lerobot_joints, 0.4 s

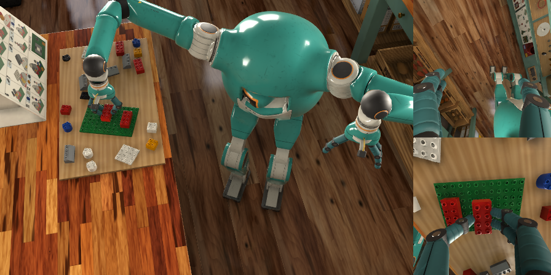R joints -44 85 75 115 98 -91 93, 310 -530 867, 0 -3 -100, 16 -99 3, 25, tips 0 -21 144, 12 22 146, -12 22 146. L joints 105 95 -33 121 -58 115 -27, 371 296 1032, 1 0 -100, 0 -100 0, 126, tips 0 75 145, 12 -74 147, -12 -74 147. Torso joints 347. Base. Camera 1152 112 2158, -53 -17 -83, -29 96 -1
{"right_j1.pos": -44.3, "right_j2.pos": 85.1, "right_j3.pos": 75.4, "right_j4.pos": 115.0, "right_j5.pos": 97.7, "right_j6.pos": -91.3, "right_j7.pos": 93.1, "right_grip.pos": 20, "right_thumb_x.pos": 0.0, "right_thumb_y.pos": -20.7, "right_thumb_z.pos": 144.3, "right_index_x.pos": 11.5, "right_index_y.pos": 21.6, "right_index_z.pos": 145.9, "right_middle_x.pos": -11.5, "right_middle_y.pos": 21.7, "right_middle_z.pos": 145.9, "left_j1.pos": 105.1, "left_j2.pos": 94.6, "left_j3.pos": -32.7, "left_j4.pos": 120.7, "left_j5.pos": -58.2, "left_j6.pos": 115.3, "left_j7.pos": -27.0, "left_grip.pos": 100, "left_thumb_x.pos": 0.0, "left_thumb_y.pos": 75.1, "left_thumb_z.pos": 145.4, "left_index_x.pos": 11.5, "left_index_y.pos": -74.0, "left_index_z.pos": 146.6, "left_middle_x.pos": -11.5, "left_middle_y.pos": -74.0, "left_middle_z.pos": 146.6, "t1.pos": 347.5, "forward.pos": 0.0, "left.pos": 0.0, "turn_left.pos": 0.0}

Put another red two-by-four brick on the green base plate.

{"right_j1.pos": -44.4, "right_j2.pos": 85.1, "right_j3.pos": 73.6, "right_j4.pos": 115.3, "right_j5.pos": 97.0, "right_j6.pos": -89.3, "right_j7.pos": 93.2, "right_grip.pos": 8, "right_thumb_x.pos": 0.0, "right_thumb_y.pos": 4.7, "right_thumb_z.pos": 131.8, "right_index_x.pos": 11.5, "right_index_y.pos": -0.4, "right_index_z.pos": 137.9, "right_middle_x.pos": -11.5, "right_middle_y.pos": 0.5, "right_middle_z.pos": 138.0, "left_j1.pos": 105.2, "left_j2.pos": 94.6, "left_j3.pos": -32.7, "left_j4.pos": 120.7, "left_j5.pos": -58.2, "left_j6.pos": 115.3, "left_j7.pos": -27.0, "left_grip.pos": 100, "left_thumb_x.pos": 0.0, "left_thumb_y.pos": 75.1, "left_thumb_z.pos": 145.4, "left_index_x.pos": 11.5, "left_index_y.pos": -74.0, "left_index_z.pos": 146.6, "left_middle_x.pos": -11.5, "left_middle_y.pos": -74.0, "left_middle_z.pos": 146.6, "t1.pos": 347.4, "forward.pos": 0.1, "left.pos": 0.1, "turn_left.pos": 0.0}
